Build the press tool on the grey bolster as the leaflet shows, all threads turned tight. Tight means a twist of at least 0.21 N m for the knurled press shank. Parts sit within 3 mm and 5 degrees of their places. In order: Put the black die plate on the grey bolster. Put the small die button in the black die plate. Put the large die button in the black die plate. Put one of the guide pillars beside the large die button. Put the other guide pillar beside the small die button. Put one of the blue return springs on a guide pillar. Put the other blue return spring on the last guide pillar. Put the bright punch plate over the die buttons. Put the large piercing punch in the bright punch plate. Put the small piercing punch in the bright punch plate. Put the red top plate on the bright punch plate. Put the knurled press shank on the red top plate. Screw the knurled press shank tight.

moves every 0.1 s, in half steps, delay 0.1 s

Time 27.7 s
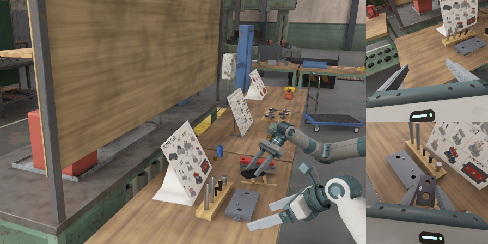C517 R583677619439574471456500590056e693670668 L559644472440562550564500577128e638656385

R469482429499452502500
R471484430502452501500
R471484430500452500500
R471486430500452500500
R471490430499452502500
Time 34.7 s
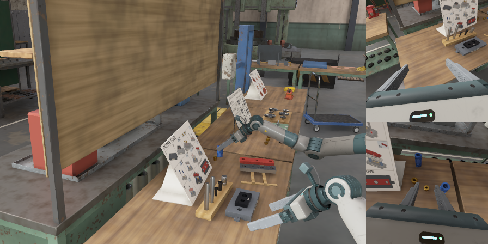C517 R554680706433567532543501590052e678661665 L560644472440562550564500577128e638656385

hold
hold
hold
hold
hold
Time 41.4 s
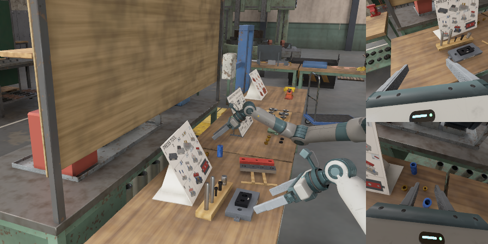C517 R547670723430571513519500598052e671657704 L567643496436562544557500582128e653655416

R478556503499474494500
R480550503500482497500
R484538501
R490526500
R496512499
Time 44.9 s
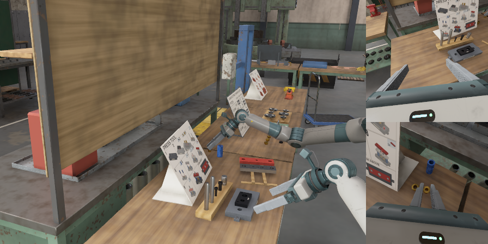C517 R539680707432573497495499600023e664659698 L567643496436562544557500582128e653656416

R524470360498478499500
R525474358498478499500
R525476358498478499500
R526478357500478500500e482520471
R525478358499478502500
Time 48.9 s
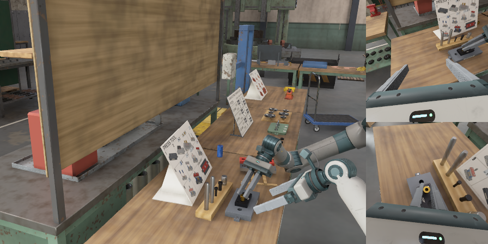C517 R565684575448573457435499576023e647679659 L567644496436562544557500582128e652656416

R503522500
hold
hold
hold
hold
R502498501498500499515
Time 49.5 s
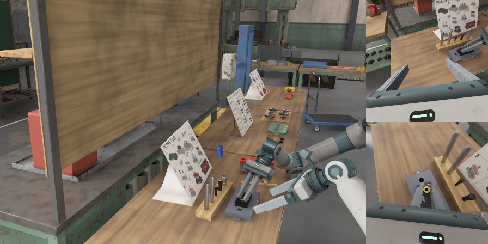C517 R565688575448573457436499576023e649681659 L567644496436562544557500582128e652656416

hold
hold
hold
R505492504
R508484506
R512466517
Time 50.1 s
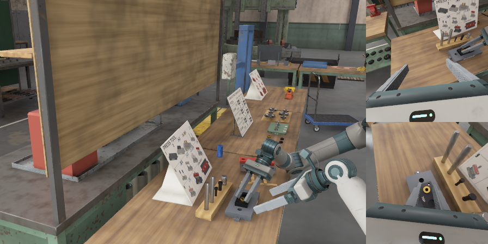C517 R565688575448573456436500576038e649681659 L567644496436562544557500582128e652656416

R517448531
R516442558500506503500
R514448591499512502500
R508462619499516502503e534488568
R501474634499518502500e543492573
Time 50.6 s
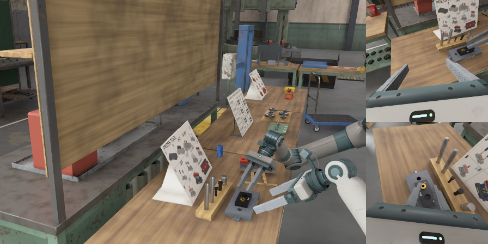C517 R568678583446573458438499578038e649677666 L567644496436562545557500582128e652656416

R496484638499520502503
R490488638500520503500
R488488639499522504504
R485490639499522504500
R482492639498522503503
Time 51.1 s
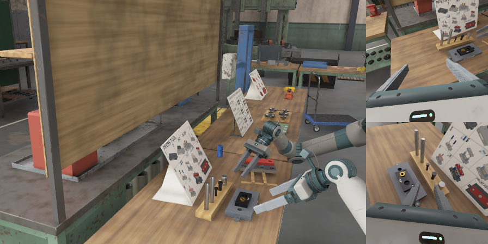C517 R566674613439572466450499587048e659675682 L567644496436562545557500582128e653656416

R479496640499520502500
R476496640500520503503
R475496639500522503500
R472498637499522504504
R469498637499522504500e526490525
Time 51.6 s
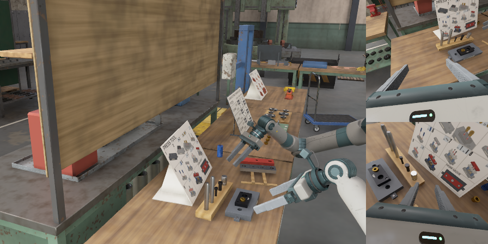C517 R561674643433570475464499593054e669671694 L567644496436562545557500582128e653656416

R466500637499522504500
R464502636500522503500
R461504634500522503500
R458506631499520504500
R453510628499520504500
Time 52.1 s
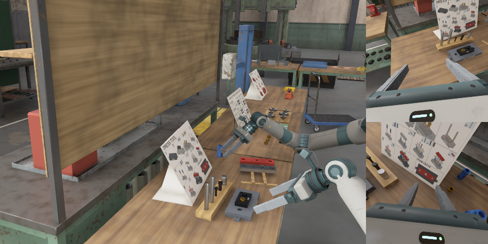C517 R553674672429569485479500598058e674668699 L567644496436562544557500582128e653655416

R447514623499520504500
R448520601500516503500
R453530572
R464532541502506501500
R475530516
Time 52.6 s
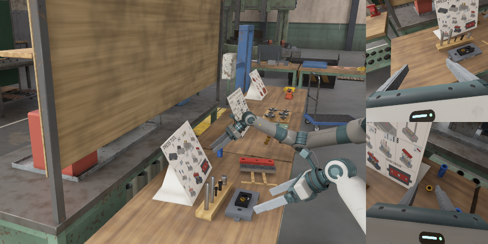C517 R542678696426567493491501600058e671665699 L567644496436562544557500582128e653655416

R485520504
R494510501
hold
hold
hold
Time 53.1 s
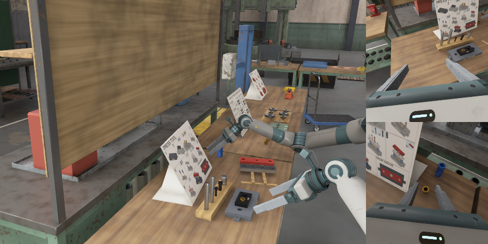C517 R538683699426567494492500600058e669665697 L567643496436562544557500582128e653655416

R498508499
R494518498
R485538496
R478548496
R478548496
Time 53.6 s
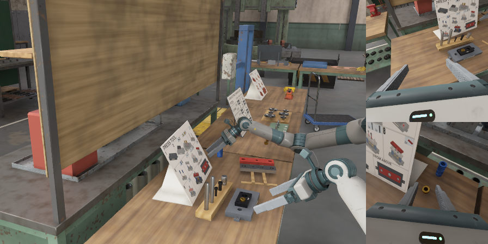C517 R537687698426567494492500600058e668666696 L567643496436562544557500582128e653655416

R486536499
R493520500
hold
hold
hold
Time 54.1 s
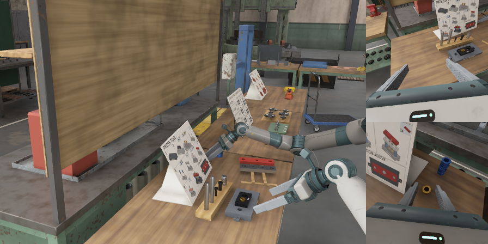C517 R534693698426567494492500600058e666668693 L567643496436562544557500582128e653655416

R503498500500500500460
R503498500500500500460
R503498500500500500460
R502498501500500500471
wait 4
R503486500
R504470498
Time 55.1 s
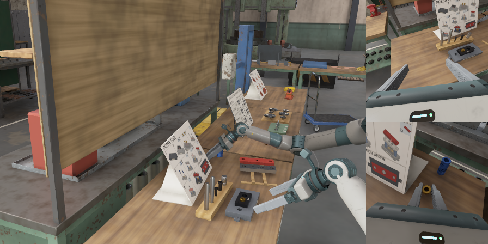C517 R534694698426567494492500600029e666668693 L567644496436562544557500582128e653655416

R516446489500496500500e500490507
R531428473500492500500
R553422447499484502500
R569426422499478502500
R581440403500472500500
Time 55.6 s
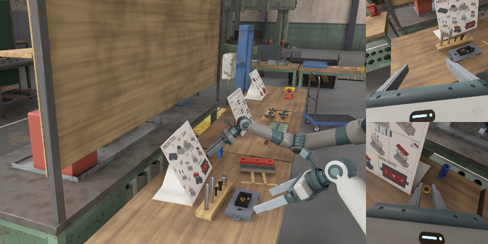C517 R538683694426567492488500599029e668666696 L567644496436562544557500582128e653656416

R582450389498470499500
R579462379498468499500
R577470375498470499500
R574476370498470499500
R569478366498470499500
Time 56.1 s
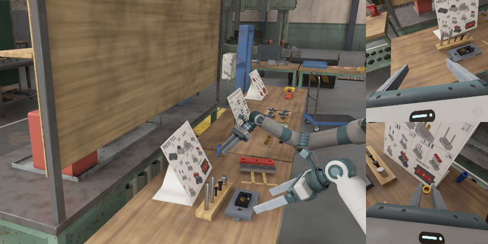C517 R554673671429567477469499595029e676667701 L567643496436562544557500582128e653656416

R563482364498468499500e491516483
R558484361498468499500
R552486359498470499500
R549488359500470500500
R543490357500470500500
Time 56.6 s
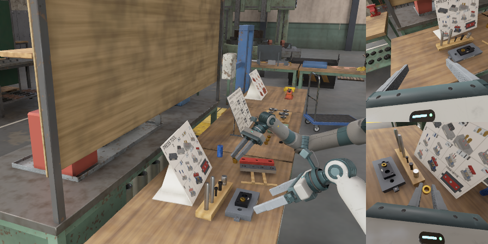C517 R567669641436567462449500586029e674670698 L567644496436562544557500582128e653655416

R536492357500470500500
R527496355498470499500
R519498356498470499500
R509504356500472500500
R497510362500472500500
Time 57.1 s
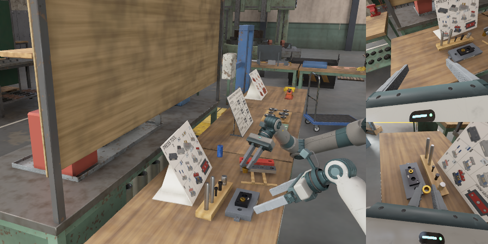C517 R574668610446567449431500573029e664672688 L567644496436562544557500582128e653655416

R482522381499478502500e446518422
R473534407499484502500
R478540443
R488534476
R499522494
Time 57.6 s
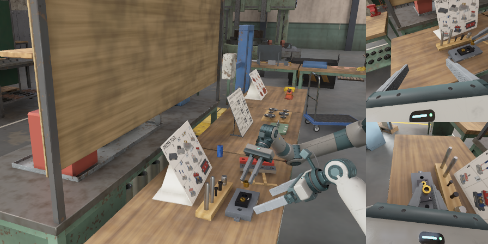C517 R570674586455567442421500561029e653676673 L567644496436562544557500582128e653656416

hold
hold
hold
hold
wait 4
R500508503
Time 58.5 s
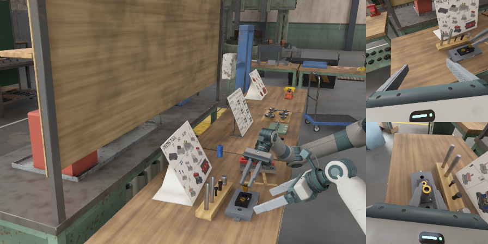C517 R570677585454567441421500561029e654677672 L567644496436562544557500582128e653656416

R502520504
R502530504
R503530502
R502530501
R503528500
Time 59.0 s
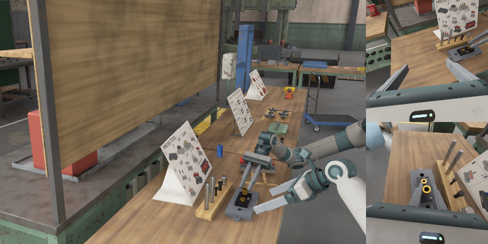C517 R570682585454567441421500561029e656679672 L567644496436562544557500582128e653656416

R502526501
R504524501
R503516502
hold
R502500501
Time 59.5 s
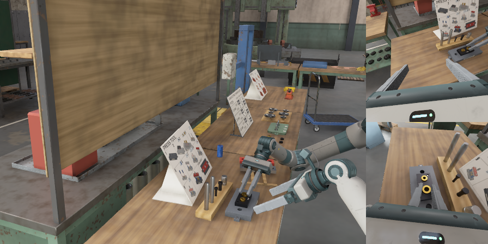C517 R570687585454567441421500561029e658682672 L567644496436562544557500582128e653656416

hold
hold
R503500500500500500516
hold
hold
R502496501
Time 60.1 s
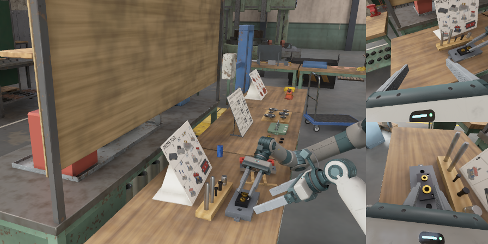C517 R570687585454567441421500561045e659683672 L567644496436562544557500582128e653656416

R505490504
R507480508
R498464509
R481444508
R451434505500504500504
R413436502500510500500
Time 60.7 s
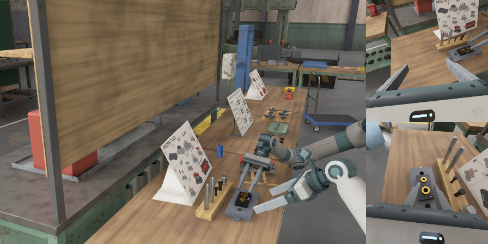C517 R569682586454567441421500561045e656680673 L567643496436562544557500582128e653656416

R389444501500514500500
R376452501500514500500e429446441
R387468500500512500500
R412490491
R441508485499506502500
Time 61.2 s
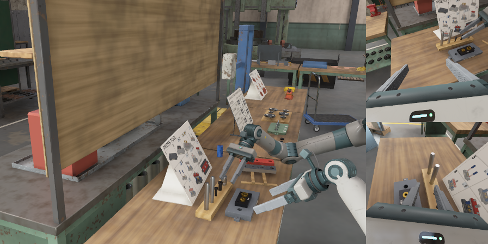C517 R547671586451567445426501567049e642668663 L567644496436562544557500582128e653655416

R465516483
R482514487
hold
hold
hold
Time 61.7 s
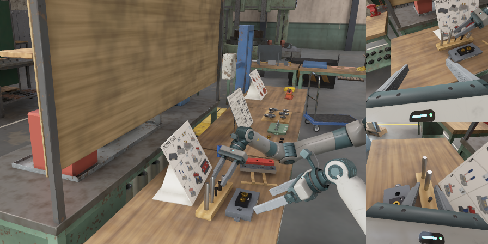C517 R538673583449567446427501569049e638666658 L567644496436562544557500582128e653655416

R502498501
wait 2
R498502496
R493508492
R483520482
R475530473
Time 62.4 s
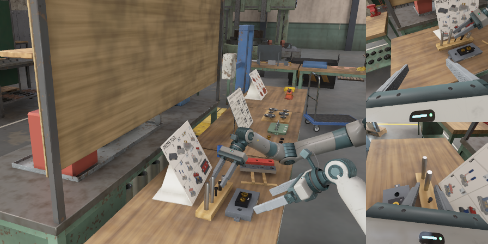C517 R537674582449567446428500569049e638667657 L567644496436562544557500582128e653655416

R471534468
R473532469
R478524476
R485516484
R492508491
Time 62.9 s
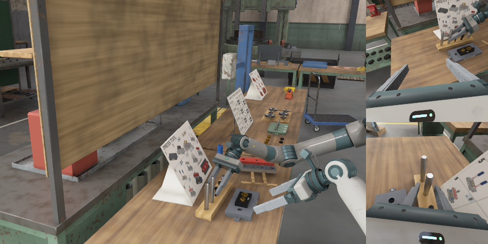C517 R531681576449567446427501569049e636667650 L567644496436562544557500582128e653655416

hold
hold
hold
R503498502502500501460
R503498502502500501460
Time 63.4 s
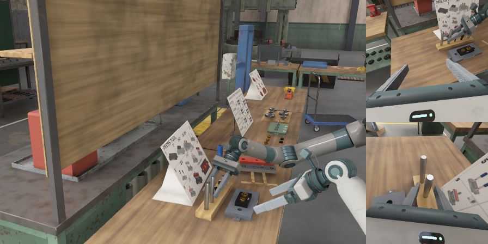C517 R530683575449567446428500569043e635667648 L567644496436562544557500582128e653655416

R503498502500500500472
hold
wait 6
R503488502
R503476502
R503454502
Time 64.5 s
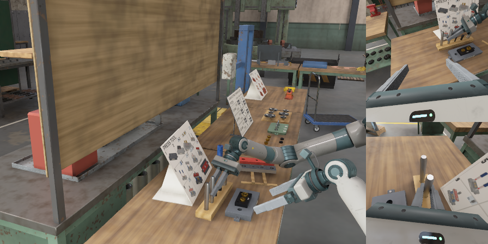C517 R530682575449567446428500569019e635667649 L567644496436562544557500582128e653655416

R508436503
R526422509
R549418518
R578426529e516502545
R601440536
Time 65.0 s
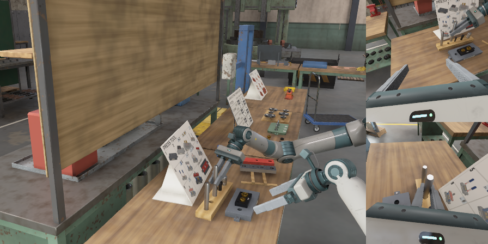C517 R535669577449567446428500569019e634662652 L567644496436562545557500582128e653655416

R614456542
R620468544
R622480545
R619492545
R600514541
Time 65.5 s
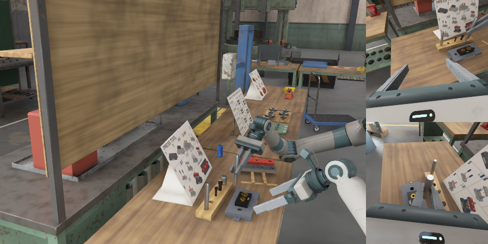C517 R559661586448567446428500569019e642667666 L567644496436562545557500582128e653656416

R576532535
R546540525
R524534515
R510520507
hold
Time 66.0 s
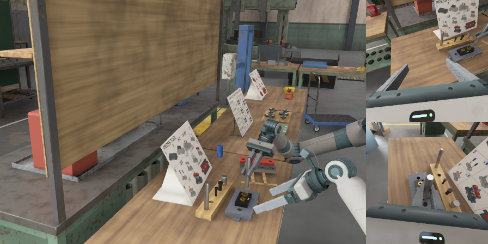C517 R571668591449567446428500569019e653673676 L567644496436562544557500582128e653656416

hold
hold
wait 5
R507500510
R508504519
R512520527
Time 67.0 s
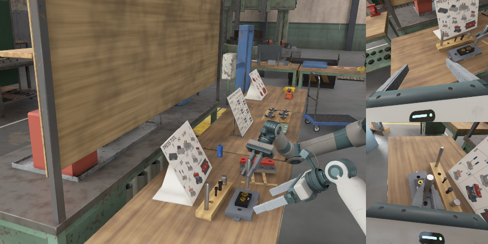C517 R571669592449567446428500569019e654674676 L567644496436562544557500582128e653656416

R512534527
R510540520
R506536512
R503528502
R503526500
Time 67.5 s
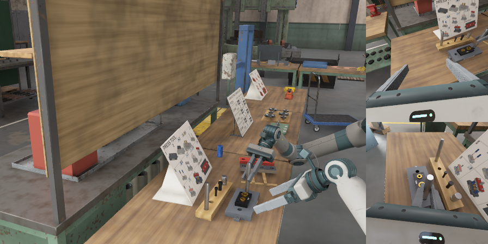C517 R573676596449567446427500569019e660678680 L567644496436562544557500582128e653656416

R504524501e512520491
R503524502e513520492
R502526501
R502520501
hold
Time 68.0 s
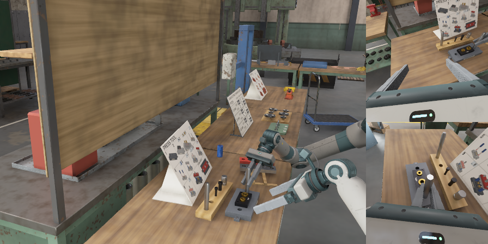C517 R573682596449567446427500569019e663681679 L567644496436562544557500582128e653656416

hold
hold
R502502501500500500523
hold
hold
